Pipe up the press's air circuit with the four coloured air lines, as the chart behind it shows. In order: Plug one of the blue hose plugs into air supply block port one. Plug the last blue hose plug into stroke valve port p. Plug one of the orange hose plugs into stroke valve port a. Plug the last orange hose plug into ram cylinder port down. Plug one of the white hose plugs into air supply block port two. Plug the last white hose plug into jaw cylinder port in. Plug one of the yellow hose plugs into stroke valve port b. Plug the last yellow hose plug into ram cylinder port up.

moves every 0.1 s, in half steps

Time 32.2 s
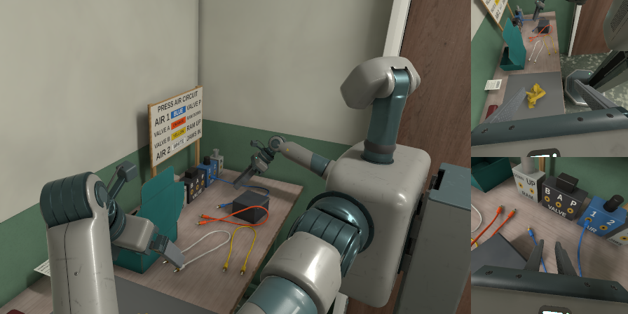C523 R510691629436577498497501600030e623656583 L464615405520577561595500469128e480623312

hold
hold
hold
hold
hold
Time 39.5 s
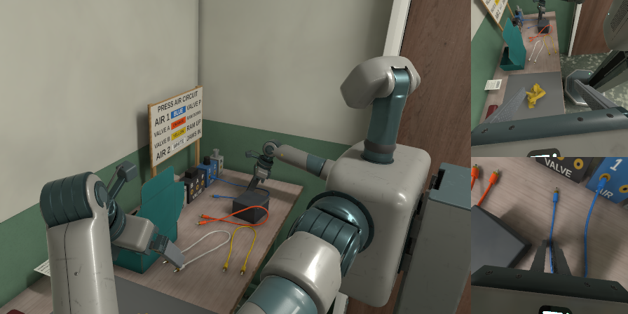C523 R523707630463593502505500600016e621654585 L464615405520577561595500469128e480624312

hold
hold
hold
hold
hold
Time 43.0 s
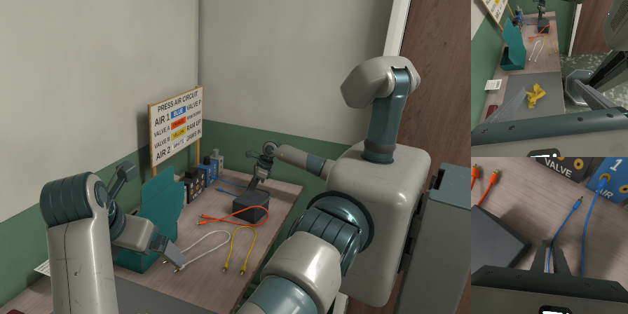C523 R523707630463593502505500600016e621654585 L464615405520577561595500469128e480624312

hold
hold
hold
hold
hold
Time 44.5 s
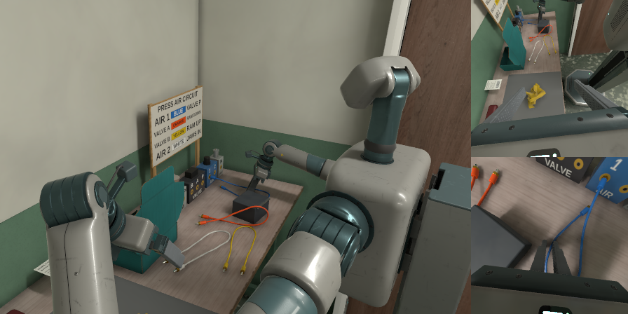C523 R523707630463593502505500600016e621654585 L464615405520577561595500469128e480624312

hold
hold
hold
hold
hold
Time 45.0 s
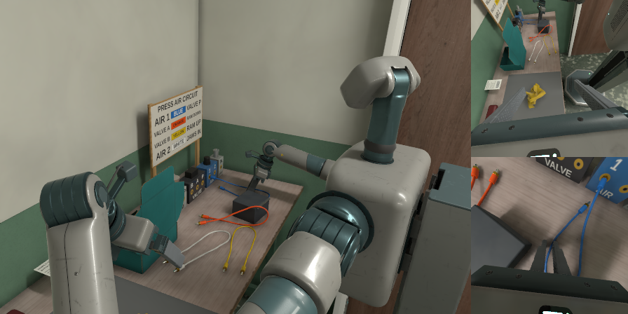C523 R523707630463593502505500600016e621654585 L464615405520577561595500469128e480624312

hold
hold
hold
hold
hold
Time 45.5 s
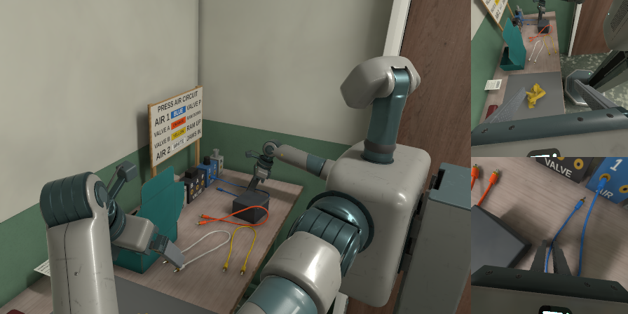C523 R523707630463593502505500600016e621654585 L464615405520577561595500469128e480624312

hold
hold
hold
hold
hold
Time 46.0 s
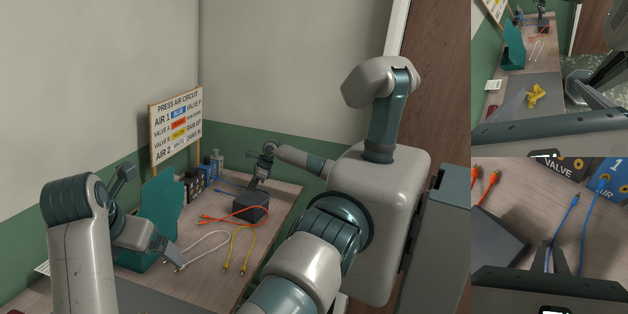C523 R523707630463593502505500600016e621654585 L464615405520577561595500469128e480624312

hold
hold
hold
hold
hold
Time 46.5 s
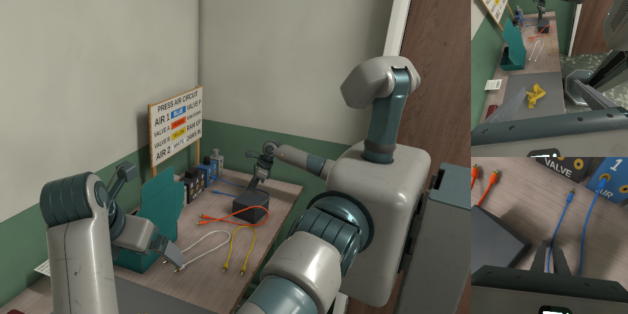C523 R523707630463593502505500600016e621654585 L464615405520577561595500469128e480624312

hold
hold
hold
hold
hold
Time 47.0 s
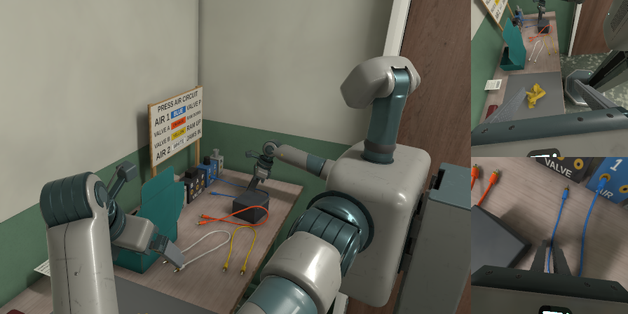C523 R523707630463593502505500600016e621654585 L464615405520577561595500469128e480624312

hold
hold
hold
hold
hold
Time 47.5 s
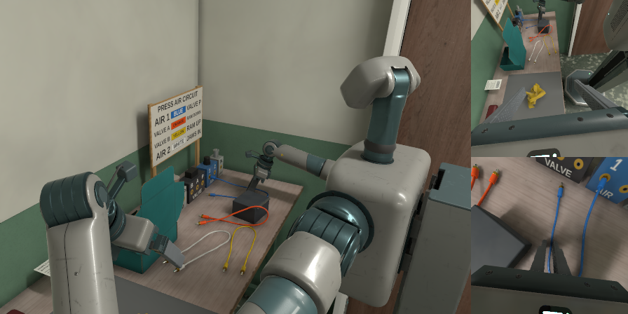C523 R523707630463593502505500600016e621654585 L464615405520577561595500469128e480624312

hold
hold
hold
hold
hold
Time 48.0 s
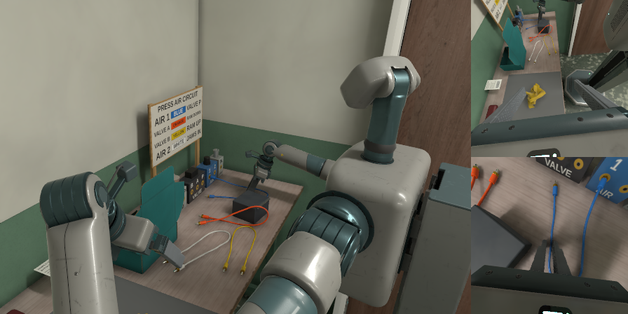C523 R523707630463593502505500600016e621654585 L464615405520577561595500469128e480624312

hold
hold
hold
hold
hold
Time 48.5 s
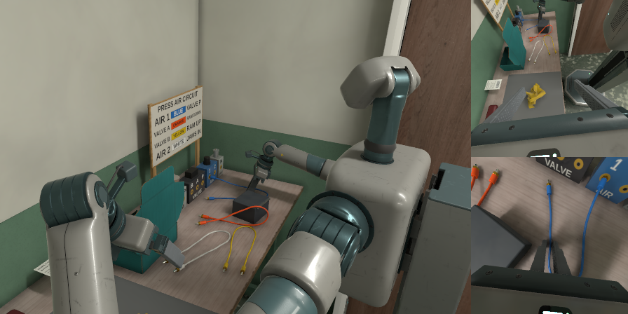C523 R523707630463593502505500600016e621654585 L464615405520577561595500469128e480624312

hold
hold
hold
hold
hold
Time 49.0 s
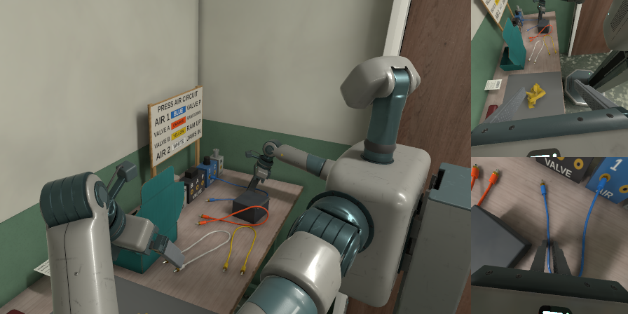C523 R523707630463593502505500600016e621654585 L464615405520577561595500469128e480624312

hold
hold
hold
hold
hold
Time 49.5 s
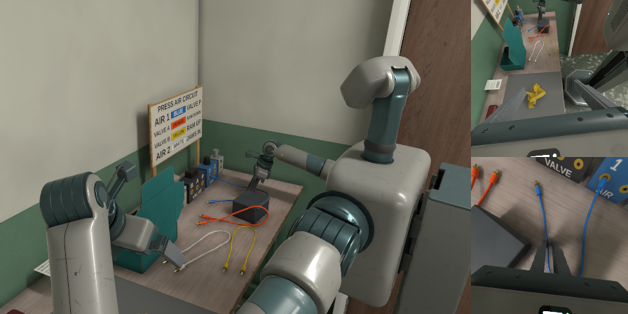C523 R523707630463593502505500600016e621654585 L464615405520577561595500469128e480624312

hold
hold
hold
hold
hold
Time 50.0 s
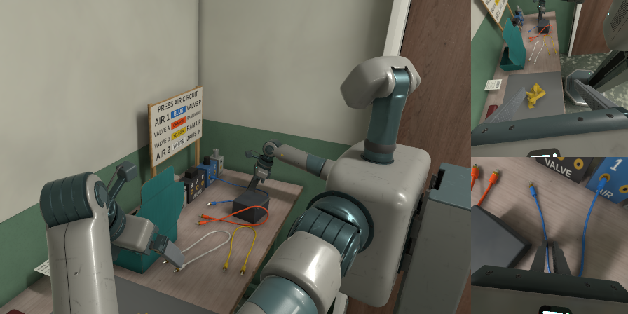C523 R523707630463593502505500600016e621654585 L464615405520577561595500469128e480624312

hold
hold
hold
hold
hold
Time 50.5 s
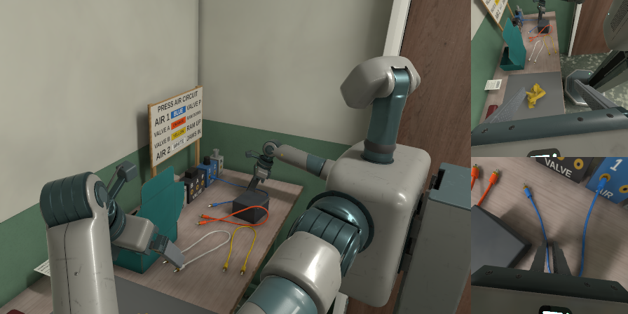C523 R523707630463593502505500600016e621654585 L464615405520577561595500469128e480624312

hold
hold
hold
hold
hold
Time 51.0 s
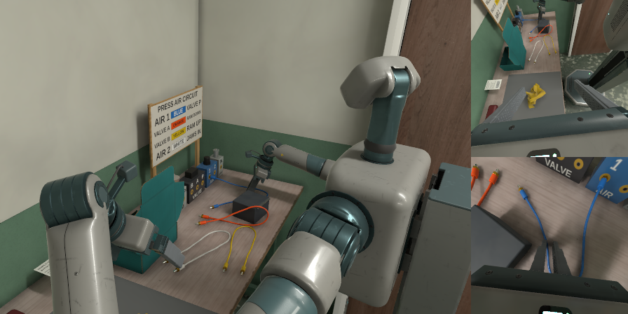C523 R523707630463593502505500600016e621654585 L464615405520577561595500469128e480624312

hold
hold
hold
hold
hold
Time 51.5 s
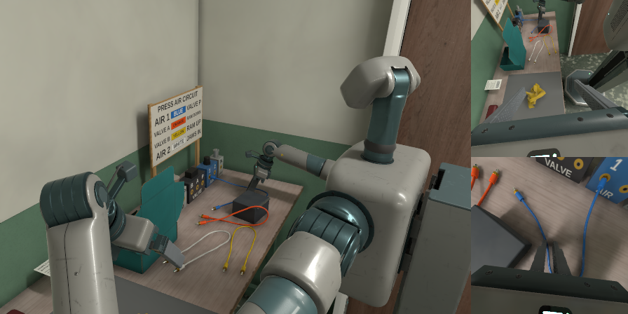C523 R523707630463593502505500600016e621654585 L464615405520577561595500469128e480624312

hold
hold
hold
hold
hold
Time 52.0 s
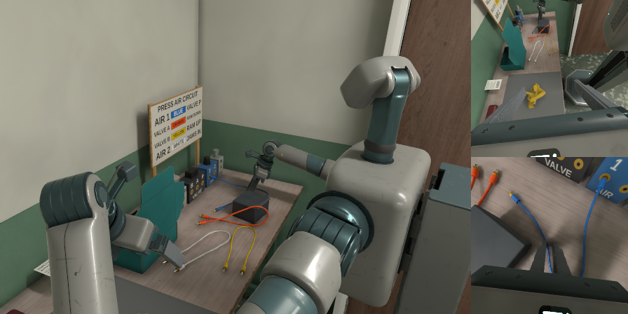C523 R523707630463593502505500600016e621654585 L464615405520577561595500469128e480624312

hold
hold
hold
hold
hold
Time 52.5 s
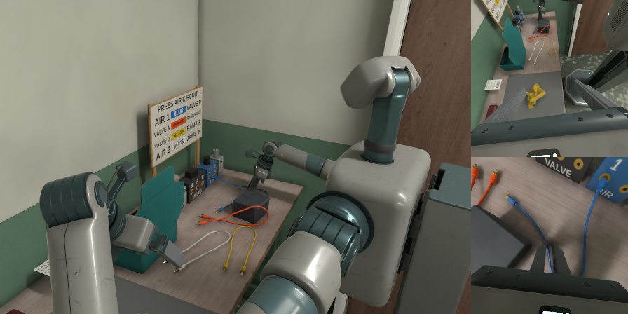C523 R523707630463593502505500600016e621654585 L464615405520577561595500469128e480624312

hold
hold
hold
hold
hold
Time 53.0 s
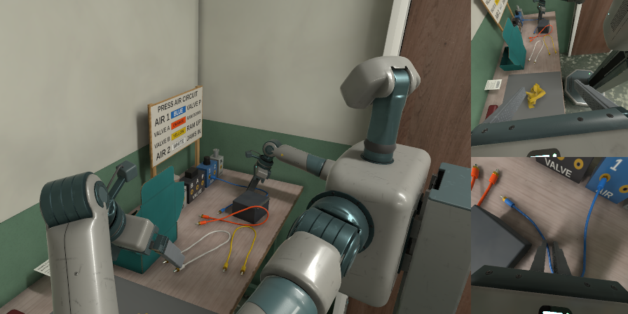C523 R523707630463593502505500600016e621654585 L464615405520577561595500469128e480624312

hold
hold
hold
hold
hold
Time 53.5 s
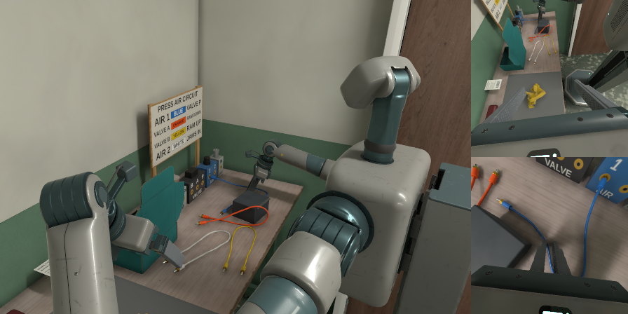C523 R523707630463593502505500600016e621654585 L464615405520577561595500469128e480624312

hold
hold
hold
hold
hold
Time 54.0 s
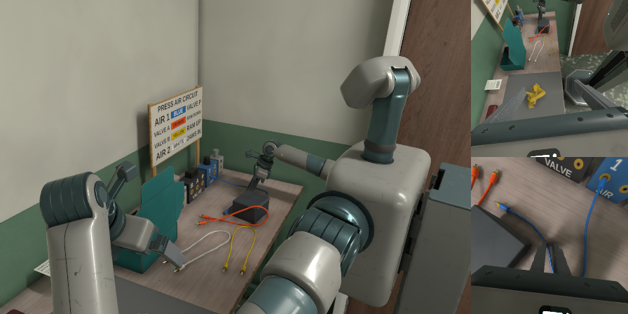C523 R523707630463593502505500600016e621654585 L464615405520577561595500469128e480624312

hold
hold
hold
hold
hold
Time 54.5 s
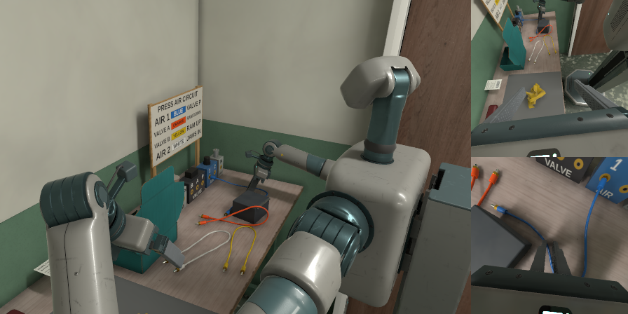C523 R523707630463593502505500600016e621654585 L464615405520577561595500469128e480624312

hold
hold
hold
hold
hold
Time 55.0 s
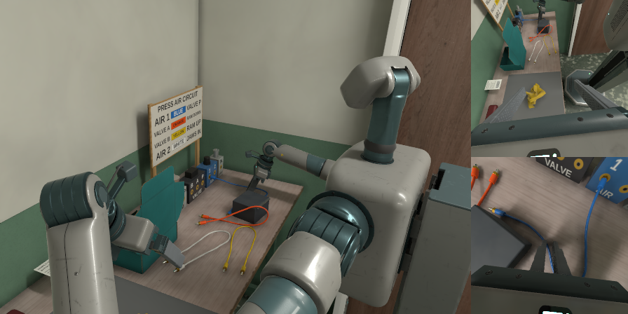C523 R523707630463593502505500600016e621654585 L464615405520577561595500469128e480624312

hold
hold
hold
hold
hold
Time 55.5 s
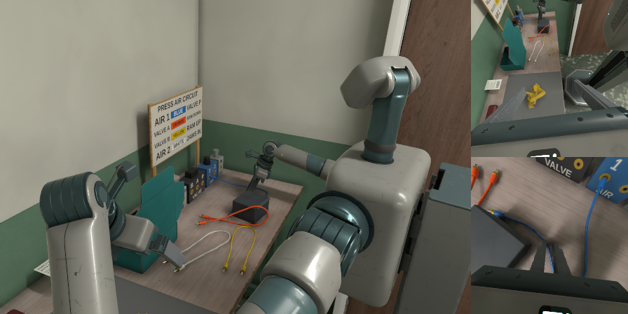C523 R523707630463593502505500600016e621654585 L464615405520577561595500469128e480623312

hold
hold
hold
hold
hold
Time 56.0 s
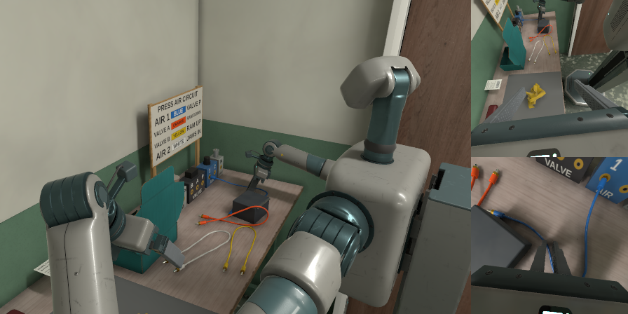C523 R523707630463593502505500600016e621654585 L464615405520577561595500469128e480624312

hold
hold
hold
hold
hold
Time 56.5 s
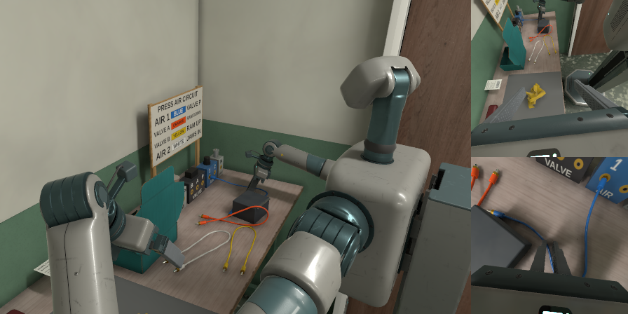C523 R523707630463593502505500600016e621654585 L464615405520577561595500469128e480623312

hold
hold
hold
hold
hold
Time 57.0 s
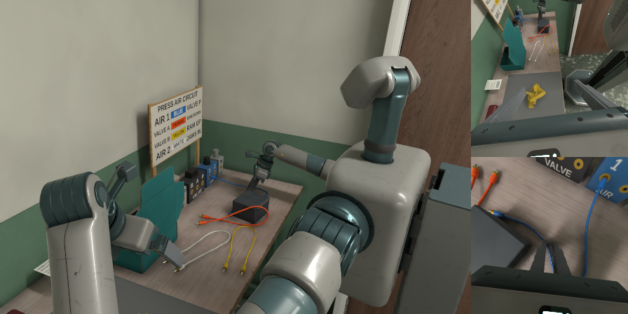C523 R523707630463593502505500600016e621654585 L464615405520577561595500469128e480623312

hold
hold
R490500495500490503500
R478500490500478503500
R461500484500466506500
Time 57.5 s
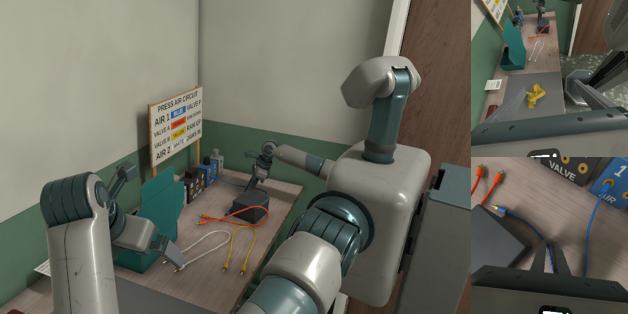C523 R521707630462592499498500600016e619654585 L464614405520577561595500469128e480623312

R452500479498460507500
R443498476500458508500
R442498474498458510500
R441496470498458510500
R444496470497460508500
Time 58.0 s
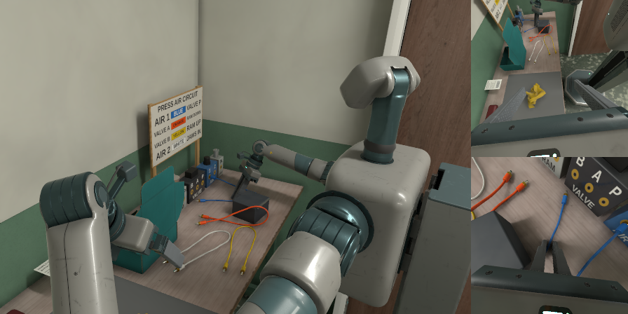C523 R508707624458590485467500594016e608653585 L464615405520577561595500469128e480623312

R445496466498464507500
R448496469498468507500
R455498471498476507500
R463498474497482505500
R471498480
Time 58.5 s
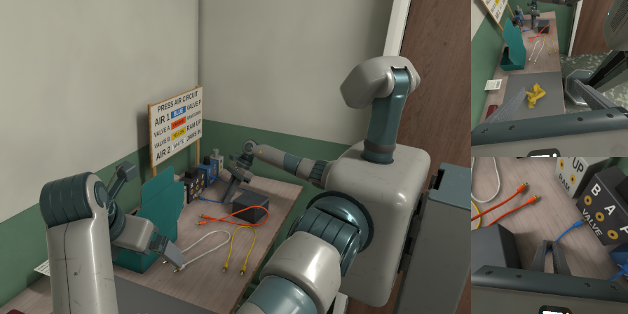C523 R498707618458587475448500586016e596652585 L464615405520577561595500469128e480624312

R480498483498496504500
R488498489
hold
R499498499
hold
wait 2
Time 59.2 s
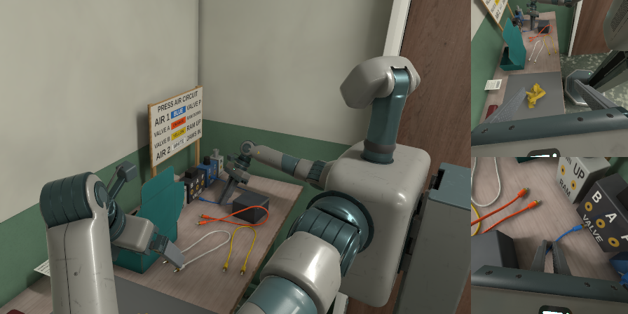C523 R496707616457587474447500585016e594653584 L464615405520577561595500469128e480624312

R499498501500514500508
R494498503499528501500e510518493
R490498504499538501500
R487498504499544501500
R483496505500546503500
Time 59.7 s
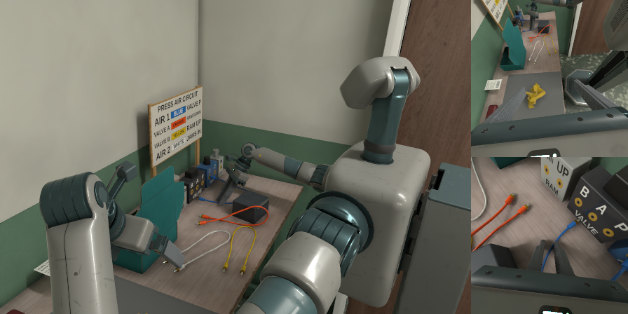C523 R494707617452586484468500595024e597656583 L464615405520577561595500469128e480624312

R480498505500546503500
R476498506498546504500
R473498506498546504500
R470498508500546503500e487526479
R468498507501546504500
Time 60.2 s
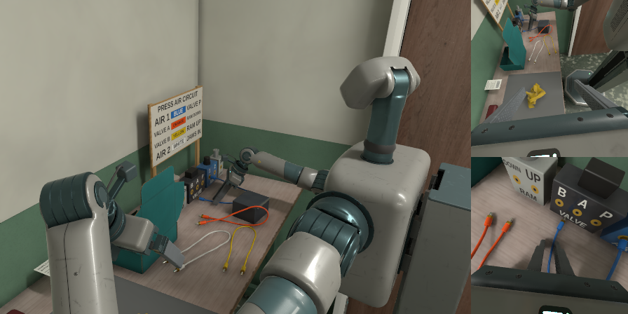C523 R488707618448585501503501600024e599661580 L464615405520577561595500469128e480624312

R467498508501546504500
R468498510501546504500
R471498510503544503500
R477498510501540501500
R481498509501534501500
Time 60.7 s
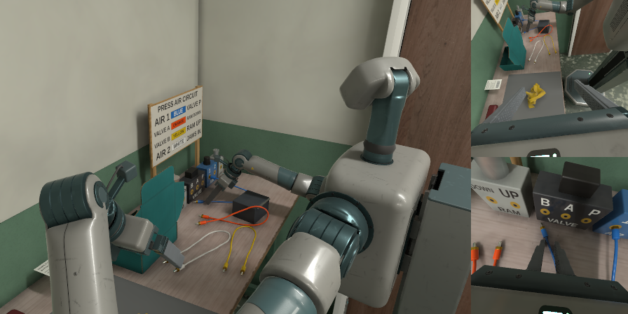C523 R481707620449584518535500594024e593665575 L464615405520577561595500469128e480623312

R488498508503528503500
R493498504503518503500
hold
hold
R501498501
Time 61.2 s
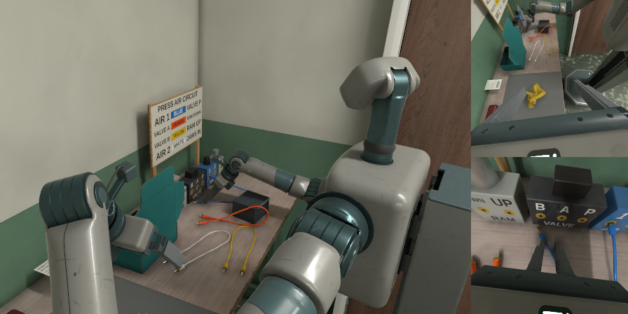C523 R479707621451583525545500590024e591667573 L464615405520576561595500469128e480624312

hold
hold
hold
hold
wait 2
R502500496500484503526
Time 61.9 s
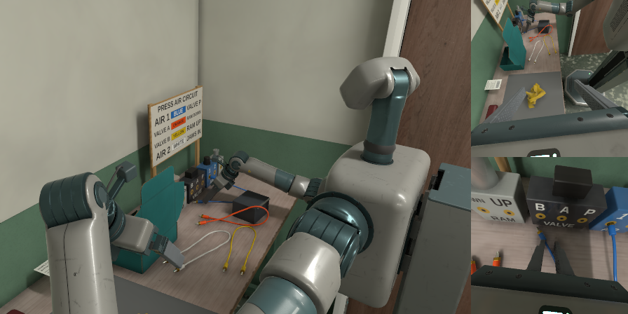C523 R479707621451583525544500590024e590667573 L464615405520576561595500469128e480624312

R501500489500468503500
R491500481500456503500
R479496476501454501500
R470496481501454501500
R470496487500454500500
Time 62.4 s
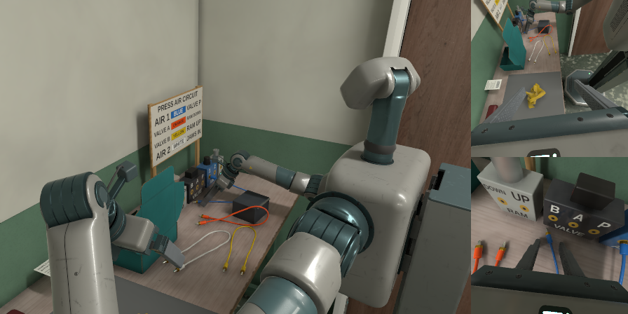C523 R476707618445583510517500598050e591663576 L464615405520577561595500469128e480624312

R476498492499454501500
R485498495499454501500
R495498497500456500500
R499496499500460500500
R502496496500472500500
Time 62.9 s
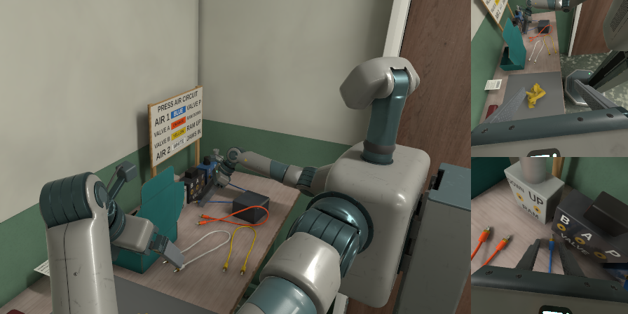C523 R473707616445583491484500599050e583657579 L464615405520577561595500469128e480624312

hold
hold
R503498500
hold
R503498503500502500480
R501498507500504500500
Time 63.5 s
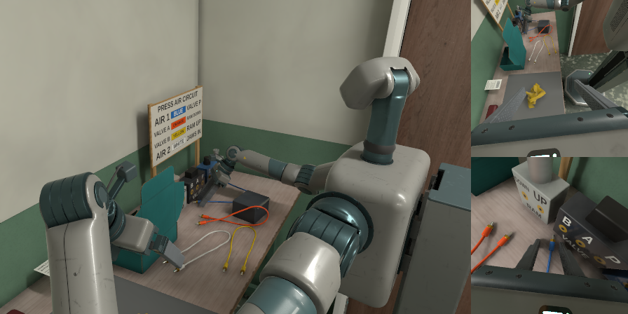C523 R472707616445583487478500597041e582655580 L464615405520577561595500469128e480624312

R499500511500508500500
R501500510
hold
hold
R503498500500502500470
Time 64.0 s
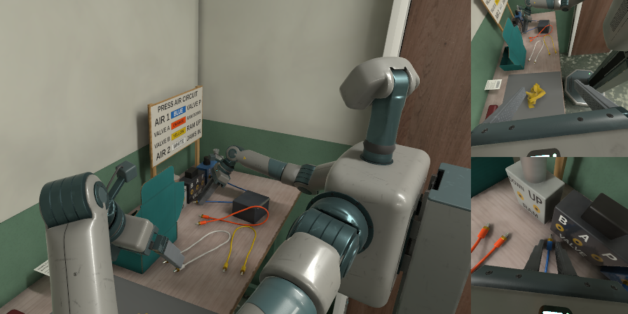C523 R472707618445583489481500598030e582655580 L464615405520576561595500469128e480624312

hold
hold
hold
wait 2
R503476500500502500500e496498498
R505450503500508500500
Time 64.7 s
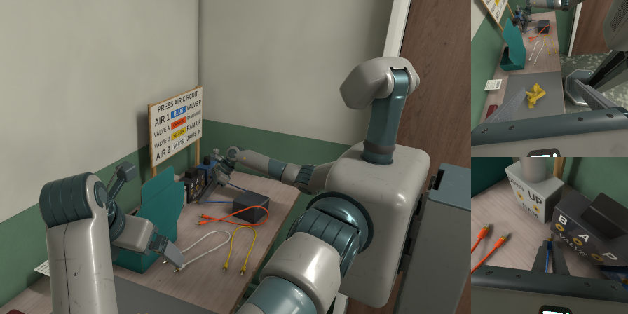C523 R472706618445583490482500598012e582655579 L464615405520577561595500469128e480624312

R514420506501520499500
R529406511501530499500
R554404518500538500500
R579416531499542501500
R595450549497544500500e577500514
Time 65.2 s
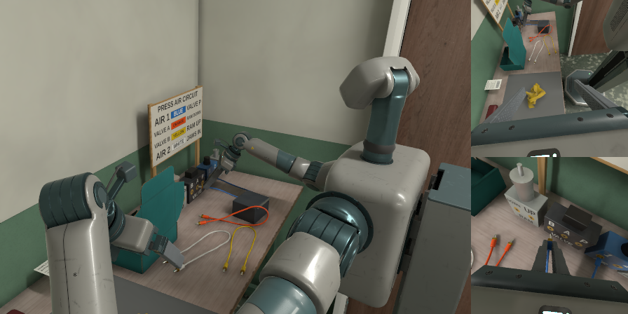C523 R480688621444583503504499600012e592653584 L464615405520576561595500469128e480624312

R592486563499542499500
R557526570499540499500
R518548568501536499500
R483554553500532500500
R465544539501526499500
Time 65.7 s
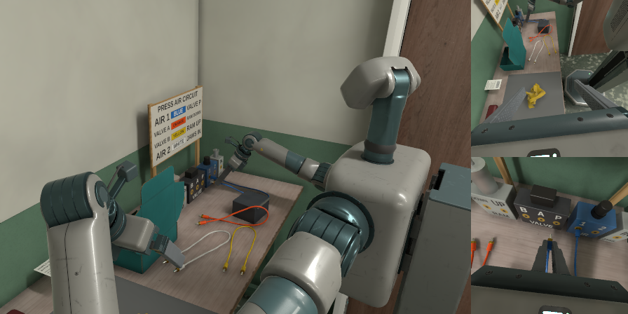C523 R490692635448584517533501595012e598655584 L464615405520577561595500469128e480623312

R462528526
R468514518503508500500
R478504512
hold
R496500501500500500500
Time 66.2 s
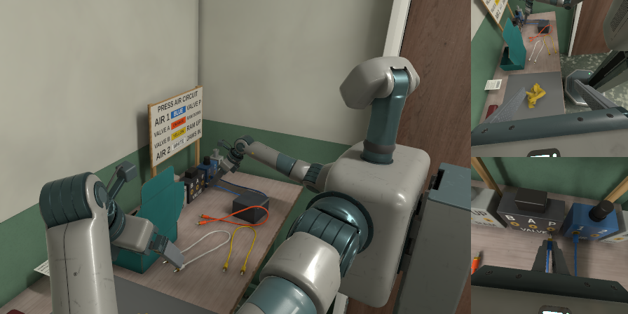C523 R484696639449583522540500592012e590655582 L464615405520577561595500469128e480624312

hold
hold
hold
hold
R494496500
R487496504
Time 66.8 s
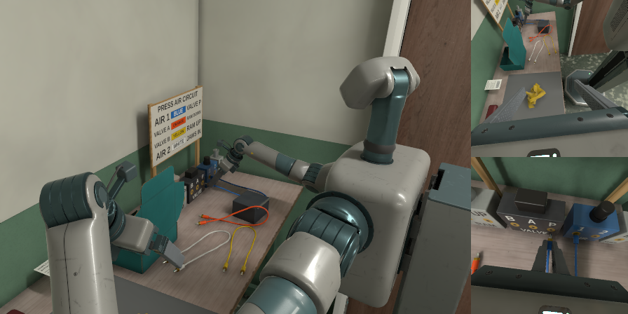C523 R483696639450584522540500592012e589655582 L464615405520577561595500469128e480624312

R480496507
R478496509
R477498510
R472498511
R471498513
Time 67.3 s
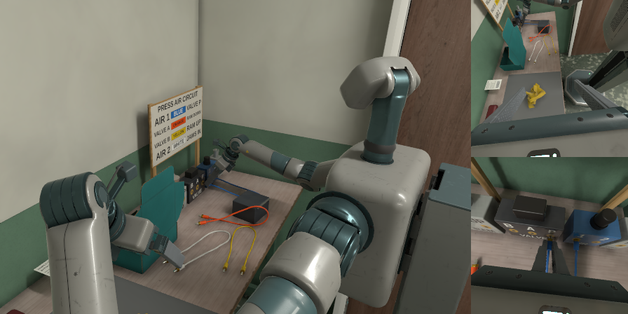C523 R478696641450584521540500592012e583653582 L464615405520577561595500469128e480624312

R470498514
R474496513
R477496510
hold
hold
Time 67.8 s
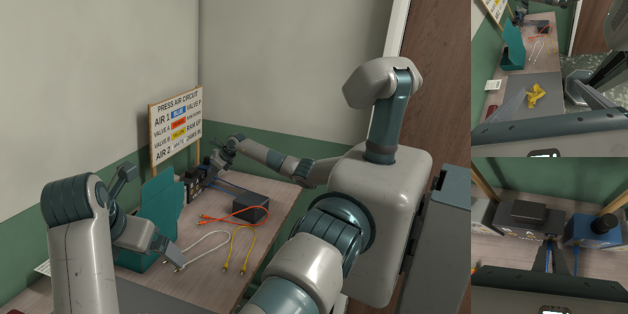C523 R477696642452585521540500592012e579650582 L464614404520576561595500469128e480623312

R496496504501500504500
R507498499501500501500
R509498498
hold
R504498496500500500500
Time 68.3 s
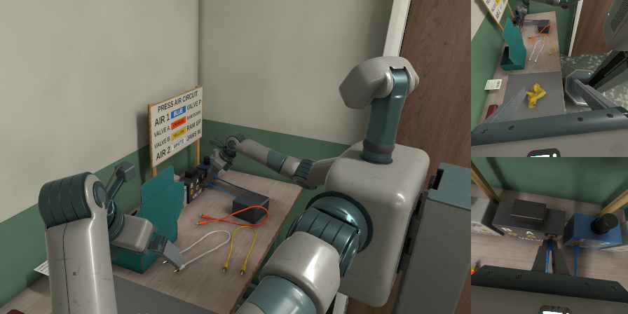C523 R477696642452585521540500592012e581651582 L464615405520577561595500469128e480623312

hold
hold
R504498496500500500516
R504498496
hold
